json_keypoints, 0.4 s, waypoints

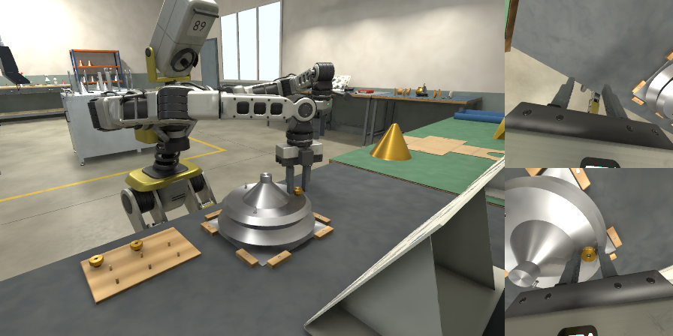R 535 43 925, 0 0 -100, 47 88 0, 33. L 420 340 1002, 0 0 -100, 21 -98 0, 52. Base. Camera 911 -529 1224, -65 69 -34, 73 68 -1
{"right": {"points": [534.4, 43.7, 1045.3, 522.4, 20.0, 925.4, 547.1, 66.5, 925.3]}, "left": {"points": [419.8, 340.0, 1122.0, 427.6, 304.8, 1002.1, 412.3, 375.0, 1002.0]}, "base": [0.0, 0.0, 0.000]}

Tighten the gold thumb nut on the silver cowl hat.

{"right": {"points": [534.5, 43.4, 1045.1, 545.5, 19.2, 925.2, 524.4, 67.4, 925.1]}, "left": {"points": [419.7, 339.7, 1122.1, 427.4, 304.5, 1002.1, 412.2, 374.7, 1002.1]}, "base": [-0.2, 0.0, 0.000]}
